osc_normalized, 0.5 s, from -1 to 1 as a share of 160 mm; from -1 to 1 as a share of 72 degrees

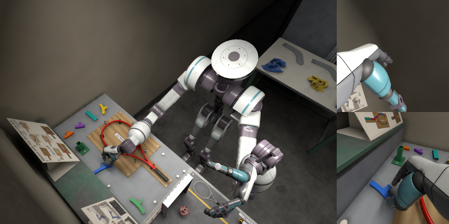R 789 -335 88, 44 6 -90, 13 -99 -1, 22, tips 22 29 153, 23 87 154, 9 55 93. L 714 324 905, 69 -71 16, -71 -63 31, 119, tips 21 14 152, 30 -130 154, 6 -130 154. Base. Camera 961 322 1596, -44 -35 -83, -68 73 5

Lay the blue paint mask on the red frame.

[-0.074, 0.110, -0.036, -0.002, -0.001, -0.392, 0.64, 0.000, 0.000, 0.000, 0.000, 0.000, 0.000, 0.000, 0.000, 0.000, 0.000, 0.000, 0.000, 0.000, 0.000, 0.000, -1.00, 0.000, 0.000, 0.000, 0.000, 0.000, 0.000, 0.000, 0.000, 0.000, 0.000, 0.000, 0.000]
